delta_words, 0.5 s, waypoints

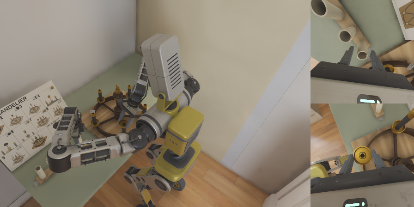R -90 984 745, -35 88 -33, -67 0 74, 53. L -334 1058 680, 0 100 0, -4 0 100, 50. Base. Camera 1147, 6 74 67, 100 -8 0

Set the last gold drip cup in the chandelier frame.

R down 24 close 10 L right 0 B500500500
